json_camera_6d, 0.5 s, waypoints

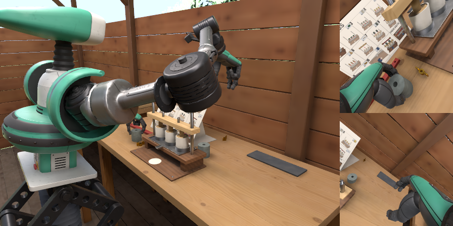R 190 -92 874, 3 96 28, 81 -19 56, 60, tips 15 9 124, 23 84 125, 6 84 125, -10 40 66, -21 39 59. L -192 108 1415, 3 96 28, -98 9 -20, 50, tips 15 -15 124, 24 -80 125, 6 -80 125, -10 -40 62, -21 -40 56. Base. Camera 553, -3 -96 -28
{"right": {"position": [0.190, -0.092, 0.874], "rotation": [-0.589, -0.213, 0.779, 0.808, -0.187, 0.559], "gripper": 0.060, "thumb": [0.015, 0.009, 0.124], "index": [0.023, 0.084, 0.125], "middle": [0.006, 0.084, 0.125], "ring": [-0.010, 0.040, 0.066], "little": [-0.021, 0.039, 0.059]}, "left": {"position": [-0.192, 0.108, 1.415], "rotation": [0.215, 0.270, -0.938, -0.976, 0.088, -0.198], "gripper": 0.050, "thumb": [0.015, -0.015, 0.124], "index": [0.024, -0.080, 0.125], "middle": [0.006, -0.080, 0.125], "ring": [-0.010, -0.040, 0.062], "little": [-0.021, -0.040, 0.056]}, "base": [0.000, 0.000, 0.000]}

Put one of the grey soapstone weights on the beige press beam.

{"right": {"position": [0.189, -0.092, 0.874], "rotation": [-0.588, -0.204, 0.783, 0.808, -0.190, 0.558], "gripper": 0.060, "thumb": [0.015, 0.009, 0.124], "index": [0.024, 0.085, 0.125], "middle": [0.007, 0.085, 0.125], "ring": [-0.010, 0.040, 0.066], "little": [-0.021, 0.039, 0.059]}, "left": {"position": [-0.133, 0.023, 1.385], "rotation": [0.215, 0.271, -0.938, -0.976, 0.091, -0.197], "gripper": 0.035, "thumb": [0.016, -0.038, 0.119], "index": [0.023, -0.068, 0.123], "middle": [0.006, -0.067, 0.122], "ring": [-0.010, -0.041, 0.057], "little": [-0.021, -0.040, 0.052]}, "base": [0.000, 0.000, 0.000]}
